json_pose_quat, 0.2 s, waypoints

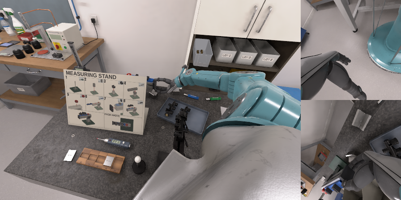R 496 -565 967, 92 39 -1, -1 -1 -100, 42, tips 15 18 124, 21 75 125, 4 75 125. L 9 325 582, -47 0 -88, -88 0 47, 96, tips 15 12 123, 21 -106 124, 4 -106 125. Base. Head -48 45. Camera 90 -61 1476, 47 -53 -71, -74 -67 0
{"right": {"position": [0.496, -0.565, 0.967], "rotation": [0.588, -0.593, 0.389, -0.389], "gripper": 0.042, "thumb": [0.015, 0.018, 0.124], "index": [0.021, 0.075, 0.125], "middle": [0.004, 0.075, 0.125]}, "left": {"position": [0.009, 0.325, 0.582], "rotation": [0.170, 0.686, -0.686, -0.173], "gripper": 0.096, "thumb": [0.015, 0.012, 0.123], "index": [0.021, -0.106, 0.124], "middle": [0.004, -0.106, 0.125]}, "base": [0.000, 0.000, 0.000], "head": [-0.839, 0.785]}

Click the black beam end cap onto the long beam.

{"right": {"position": [0.499, -0.563, 0.968], "gripper": 0.027, "thumb": [0.016, 0.034, 0.121], "index": [0.021, 0.065, 0.124], "middle": [0.005, 0.069, 0.124]}, "head": [-0.841, 0.787]}
